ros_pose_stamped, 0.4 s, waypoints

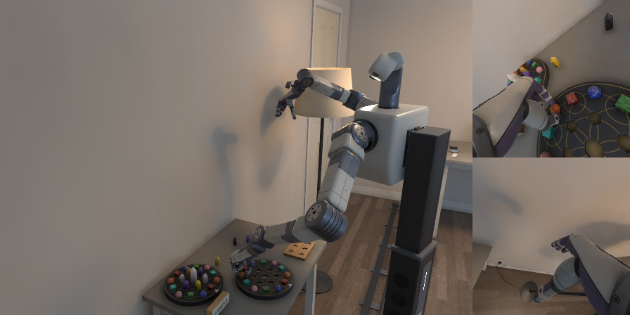R 605 -54 572, 0 0 -100, 100 0 0, 96, tips 15 -12 123, 21 106 124, 4 106 125, -13 107 122, -28 104 102. L 337 509 36, 0 0 -100, -90 -44 0, 10, tips 15 -29 124, 15 -63 125, 7 -44 67, -10 -41 60, -21 -40 54. Camera -529 1269 886, 72 -62 -30, -66 -75 -2
right_pose: {position: {x: 0.6055, y: -0.0539, z: 0.5720}, orientation: {x: 0.707, y: 0.707, z: 0.000, w: 0.000}}
right_gripper: {position: 0.0960}
right_thumb: {thumb_x: 0.0150, thumb_y: -0.0120, thumb_z: 0.1231}
right_index: {index_x: 0.0211, index_y: 0.1056, index_z: 0.1242}
right_middle: {middle_x: 0.0040, middle_y: 0.1063, middle_z: 0.1253}
right_ring: {ring_x: -0.0125, ring_y: 0.1067, ring_z: 0.1216}
right_little: {little_x: -0.0281, little_y: 0.1044, little_z: 0.1022}
left_pose: {position: {x: 0.3366, y: 0.5089, z: 0.0363}, orientation: {x: -0.847, y: 0.531, z: 0.001, w: 0.000}}
left_gripper: {position: 0.0097}
left_thumb: {thumb_x: 0.0151, thumb_y: -0.0286, thumb_z: 0.1242}
left_index: {index_x: 0.0152, index_y: -0.0628, index_z: 0.1253}
left_middle: {middle_x: 0.0065, middle_y: -0.0438, middle_z: 0.0672}
left_ring: {ring_x: -0.0102, ring_y: -0.0415, ring_z: 0.0599}
left_little: {little_x: -0.0214, little_y: -0.0403, little_z: 0.0541}

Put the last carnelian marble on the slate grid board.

right_pose: {position: {x: 0.6055, y: -0.0529, z: 0.5721}, orientation: {x: 0.707, y: 0.707, z: 0.000, w: 0.000}}
left_pose: {position: {x: 0.3364, y: 0.5092, z: 0.0344}, orientation: {x: -0.843, y: 0.538, z: 0.002, w: -0.001}}
left_gripper: {position: 0.0000}
left_thumb: {thumb_x: 0.0161, thumb_y: -0.0355, thumb_z: 0.1230}
left_index: {index_x: 0.0162, index_y: -0.0560, index_z: 0.1244}
left_middle: {middle_x: 0.0065, middle_y: -0.0439, middle_z: 0.0676}
left_ring: {ring_x: -0.0104, ring_y: -0.0414, ring_z: 0.0604}
left_little: {little_x: -0.0207, little_y: -0.0403, little_z: 0.0546}
